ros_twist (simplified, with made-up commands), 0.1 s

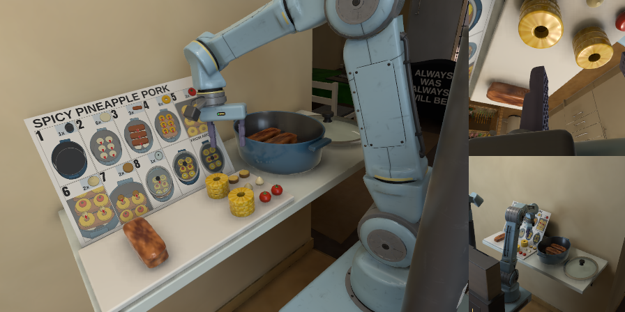R 426 152 147, -13 13 -98, -72 -69 0, 58. Camera -124 479 432, 73 -50 -46, -61 -79 -11

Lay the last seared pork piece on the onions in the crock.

twist: {linear: {x: -0.056, y: 0.202, z: -0.007}, angular: {x: 0.02, y: 0.01, z: 0.64}}
gripper: {position: 0.058}
